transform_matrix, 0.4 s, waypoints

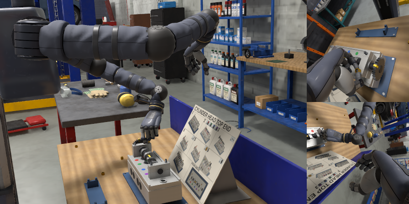R 640 -51 1234, 37 12 -92, -38 92 -4, 44, tips 15 17 124, 21 76 126, 4 76 125, -12 77 122, -27 78 110. L 474 110 927, 0 0 -100, 68 73 0, 2, tips 18 -34 106, 18 -57 108, 7 -45 63, -10 -43 56, -22 -41 51. Base. Camera 54 -1274 1452, 30 92 -23, 95 -32 -5
right matrix: -0.845 -0.382 0.374 0.640 -0.366 0.923 0.116 -0.051 -0.390 -0.039 -0.920 1.234; gripper: 0.044; thumb: 0.015 0.017 0.124; index: 0.021 0.076 0.126; middle: 0.004 0.076 0.125; ring: -0.012 0.077 0.122; little: -0.027 0.078 0.110
left matrix: -0.731 0.682 0.003 0.474 0.682 0.731 0.000 0.110 -0.002 0.002 -1.000 0.927; gripper: 0.002; thumb: 0.018 -0.034 0.106; index: 0.018 -0.057 0.108; middle: 0.007 -0.045 0.063; ring: -0.010 -0.043 0.056; little: -0.022 -0.041 0.051
base: 0.000 0.000 0.000

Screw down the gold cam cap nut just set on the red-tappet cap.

right matrix: -0.845 -0.382 0.374 0.640 -0.366 0.923 0.116 -0.050 -0.390 -0.039 -0.920 1.234; thumb: 0.015 0.016 0.124; index: 0.021 0.077 0.126; middle: 0.004 0.077 0.125; ring: -0.012 0.076 0.122; little: -0.027 0.079 0.110
left matrix: -0.573 0.819 0.000 0.473 0.819 0.573 0.003 0.111 0.003 0.002 -1.000 0.927; gripper: 0.006; thumb: 0.018 -0.030 0.107; index: 0.018 -0.060 0.108; middle: 0.007 -0.044 0.064; ring: -0.010 -0.042 0.056
